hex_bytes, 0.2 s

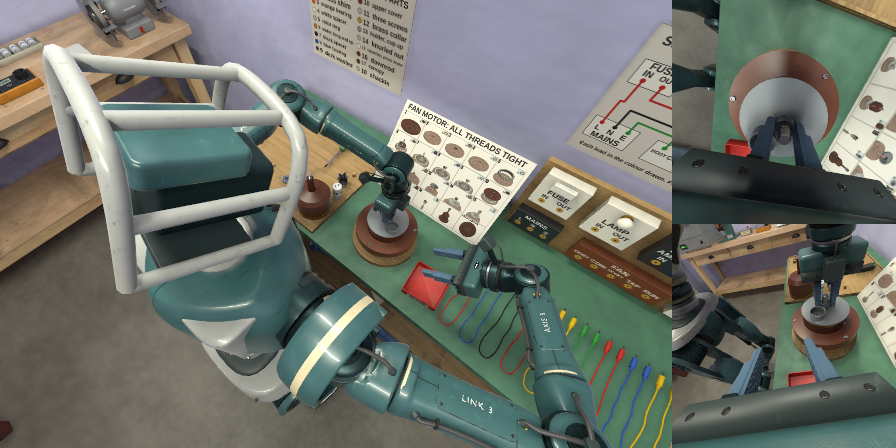R 215 716 321, -74 50 45, 52 1 85, 55. L 131 790 505, 0 100 0, 62 0 78, 26. Base. Camera 928, -3 85 52, 100 3 0

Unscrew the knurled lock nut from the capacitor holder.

8008008008008008007FE7F58027FE803811CF9ACD800800800
